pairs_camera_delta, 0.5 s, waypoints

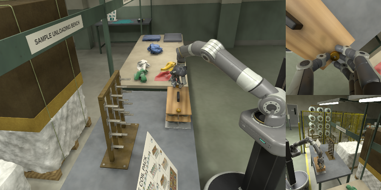R 285 -80 1606, 0 83 56, -55 -47 69, 26, tips 0 -21 175, 30 13 175, 0 28 179, -30 13 175. Base. Camera 902, -5 -87 -50

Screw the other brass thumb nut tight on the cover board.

position x=-5 y=+0 z=-1 rotation rx=+3.1 ry=+52.1 rz=+29.8 grip=-15 thumb thumb_x=+0 thumb_y=+7 thumb_z=-2 index index_x=+0 index_y=+2 index_z=+0 middle middle_x=+0 middle_y=-15 middle_z=-4 ring ring_x=+0 ring_y=+2 ring_z=+0 | base forward=+0 left=+0 turn_left=+0.0
